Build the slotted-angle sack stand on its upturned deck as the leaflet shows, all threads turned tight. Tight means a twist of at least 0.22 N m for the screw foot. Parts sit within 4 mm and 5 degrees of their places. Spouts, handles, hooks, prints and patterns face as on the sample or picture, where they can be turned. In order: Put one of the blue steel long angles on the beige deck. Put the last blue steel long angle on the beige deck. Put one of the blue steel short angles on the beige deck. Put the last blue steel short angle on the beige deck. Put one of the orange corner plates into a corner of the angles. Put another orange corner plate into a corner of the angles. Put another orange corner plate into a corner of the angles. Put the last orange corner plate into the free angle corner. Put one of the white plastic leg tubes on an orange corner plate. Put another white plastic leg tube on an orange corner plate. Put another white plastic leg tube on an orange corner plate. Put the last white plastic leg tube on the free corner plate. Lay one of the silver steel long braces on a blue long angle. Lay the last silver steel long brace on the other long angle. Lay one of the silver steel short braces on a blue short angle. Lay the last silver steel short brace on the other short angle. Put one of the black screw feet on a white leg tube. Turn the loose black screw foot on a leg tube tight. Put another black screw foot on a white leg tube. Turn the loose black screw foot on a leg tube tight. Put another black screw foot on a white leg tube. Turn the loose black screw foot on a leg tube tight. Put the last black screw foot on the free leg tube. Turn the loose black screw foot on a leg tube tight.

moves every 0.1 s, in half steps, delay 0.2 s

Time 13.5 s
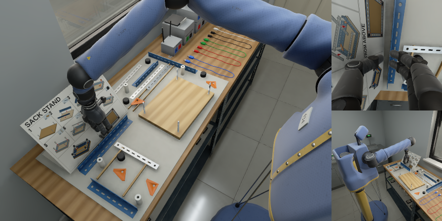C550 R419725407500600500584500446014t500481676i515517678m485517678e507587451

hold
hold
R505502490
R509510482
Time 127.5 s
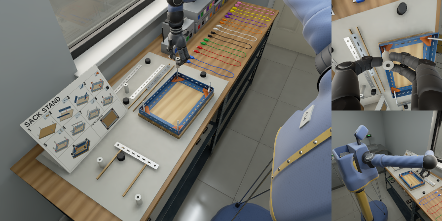C550 R512709510506600493563491423012t500481658i515514660m485516661e611593522

R500496498500502500500
hold
hold
hold
R502498496
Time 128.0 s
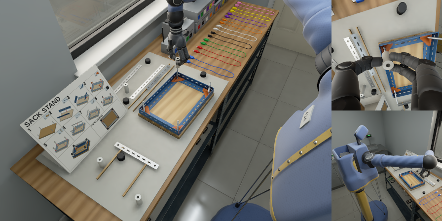C550 R512709510506600493562491422012t500481658i515514660m485516661e611593522

R502502498
R502504498
R500504498
R500504498
R502506498
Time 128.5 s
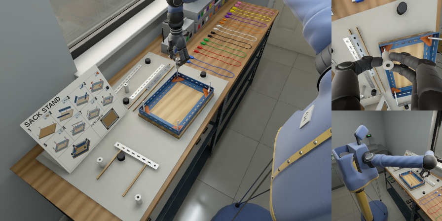C550 R512710510506600493562491422012t500481658i515514660m485516661e611593522

R502506496
R502506496
R502504496
hold
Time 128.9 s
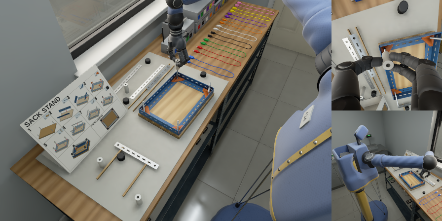C550 R512712510506600493562491422012t500481658i515514660m485516661e611594522

hold
hold
R500510498
R500526498
R502540498
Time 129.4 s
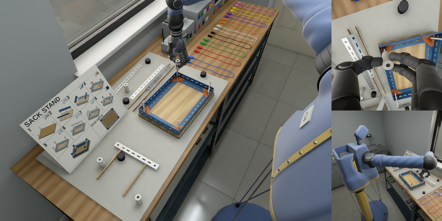C550 R512713510506600493562491422012t500481658i515514660m485516661e611594522

R502548498
R502552498e484516499
R500548498i500495497m500492495
R500534498t500507497i500494497
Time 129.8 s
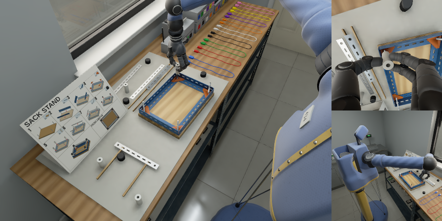C550 R512722510506600493562491422012t500481658i515514660m485516661e609598522

R502522498t500508496i500493496m500491495
R502508496
R502500496
hold
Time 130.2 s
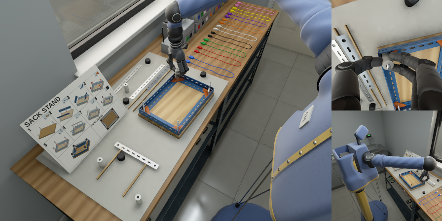C550 R512730510506600493562491422012t500481658i515514660m485516660e606600522

hold
Rt500504498i500497498m500495497
Rt500500501i500499500m500499500
Rt500498500i500502500m500502500
Rt500497500i500503500m500503500
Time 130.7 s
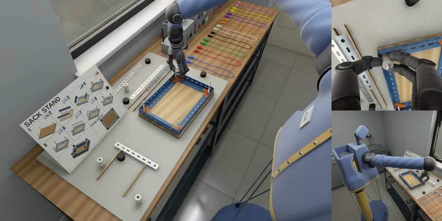C550 R512731510506600493562491422012t500480658i515514660m485516660e606600522

Rt500496500i500504500m500504500
Rt500493500i500511500m500509500
Rt500496500i500509500m500507500
hold
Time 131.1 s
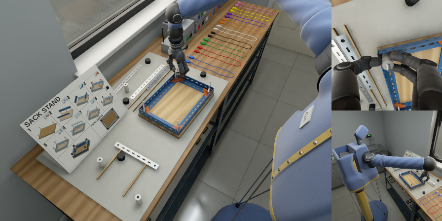C550 R512731510506600493562491422018t500477659i515517660m485519660e606600522

hold
hold
R500488498
R500474498
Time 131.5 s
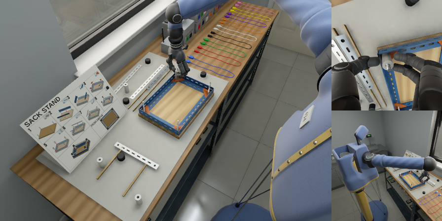C550 R512731510506600493562491422030t500473659i515525660m485526660e606600522

R494456496
R484438491
R463436486
R433454480e433478486
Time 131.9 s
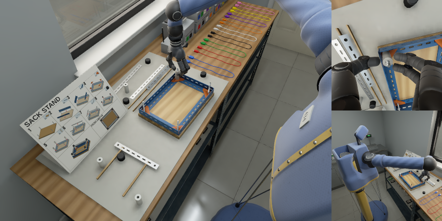C550 R512727510505600493562491422030t500473659i515526660m485526660e607599522

R405480472e401484478
R382496465e380492469
R372504462
R370504462
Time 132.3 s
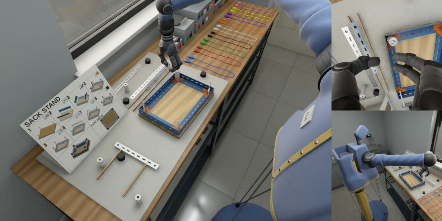C550 R498717506506600493562491422030t500473659i515526660m485526660e595594519

R372504462
R372502462502498502500e373512438
R378502463e378514433
R388502465e392520434
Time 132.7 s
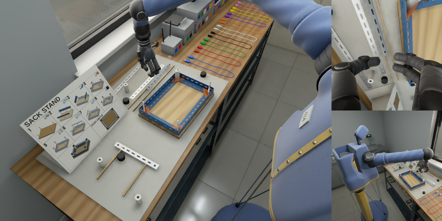C550 R469719499507600493562490422030t500473659i515526660m485526660e566595509

R409506473e409520439
R433508480
R459510488
R482516495
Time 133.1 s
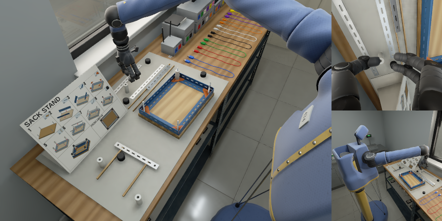C550 R445721491507600493563490423030t500473659i515526660m485526660e543597494

R496514498
hold
hold
hold
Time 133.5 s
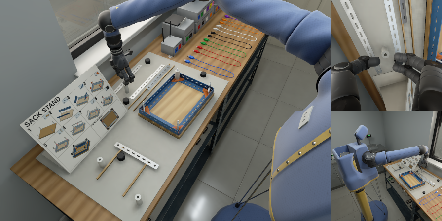C550 R439724490506600493563491423030t500473659i515526660m485526660e537600490

hold
R502512498
R502530500
R502548500
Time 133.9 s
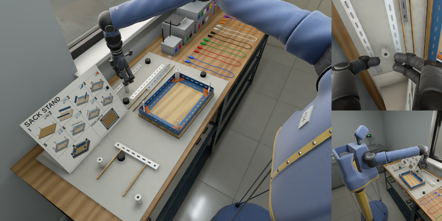C550 R438725490506600494563491423030t500473659i515526660m485526660e537600490

R502554500t500507500i500496500m500495500
R502544498i500495500
R502526498t500506500i500495500m500495500
R504510498i500495500m500495500
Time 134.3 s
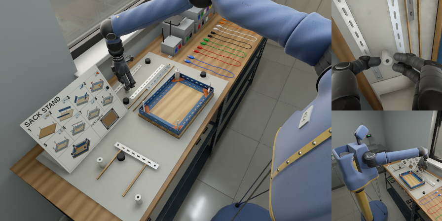C550 R438736491506600493563491423025t500477659i515524660m485524660e535606489

Rt500502500i500495500m500495500
Rt500497500i500495500m500495500
Rt500499499i500499499m500499499
Rt500504497i500497498m500497498
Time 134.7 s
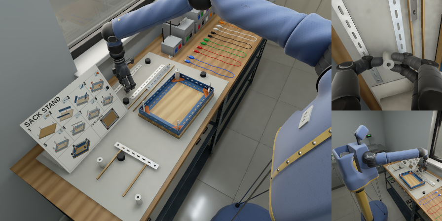C550 R439738491506600493563491423017t500480659i515519660m485519661e535609489

R500498496t500509495i500496497m500496497
Rt500509495i500494497m500494497
Rt500508496i500493497m500494497
Rt500508497i500492497m500494498
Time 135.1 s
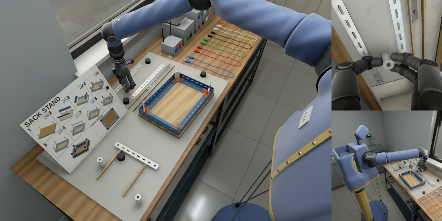C550 R439738491506600494563491423014t500481657i515518659m485516659e535609489

hold
R502494498
R502484498
R504470494
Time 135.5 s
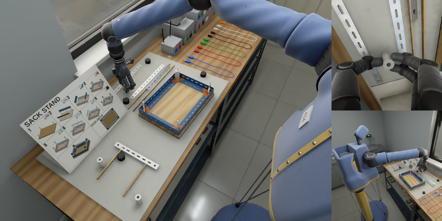C550 R439738491506600494563491423013t500481658i515518660m485516660e535609489

R511456481
R524448463
R540446438e529468522
R549444419e537466526
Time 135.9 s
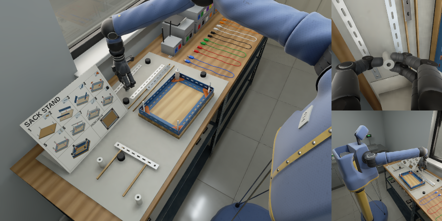C550 R440732488505600494563492422013t500481658i515518660m485516660e537605491

R558442407e537468524
R560442405e533472520
R560442403e527476516
R556444407e521476511
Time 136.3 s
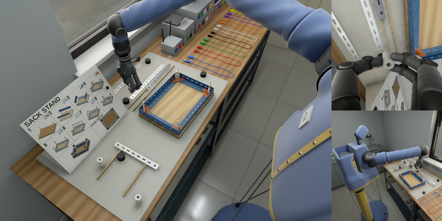C550 R450722474505600494563493422013t500481658i515518660m485516660e546597497

R549450421e512456501
R540462434498502498500e506458496
R529474450e504476498
R522490465
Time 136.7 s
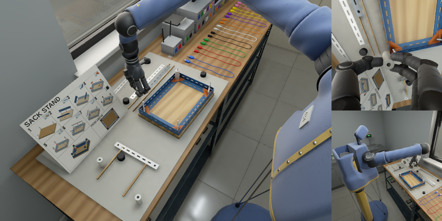C550 R463709454505600495563493422013t500481658i515518660m485516660e552589500

R513504481
R505512490
R500508494
hold
